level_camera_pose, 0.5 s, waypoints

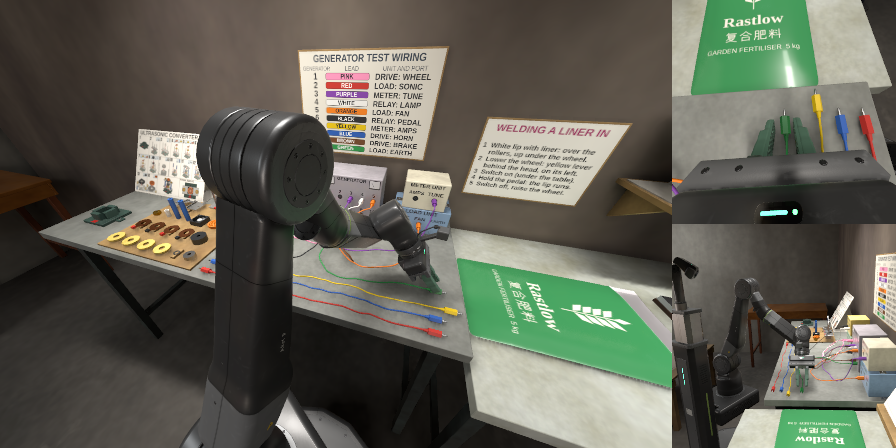R 260 466 401, 59 79 -18, -29 0 -96, 26. Base. Head -42 34. Camera 500, 0 57 82, 100 0 0
R565616350559579482471500404026 B500500500 E500500

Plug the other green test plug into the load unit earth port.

R565621350559579482471500404000
